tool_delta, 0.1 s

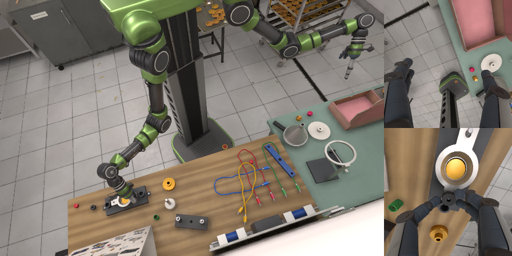R -423 1127 262, 0 100 1, -60 -1 80, 27, tips 0 -23 145, 12 21 146, -12 22 146. L 744 978 898, 5 100 -1, -18 0 -98, 126, tips 0 75 145, 12 -74 147, -12 -74 147. Base. Camera 2047, -9 87 49, 99 10 0

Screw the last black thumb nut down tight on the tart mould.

R500500495500500500507t500497500i500505500m500503500 L500500500 B500500500
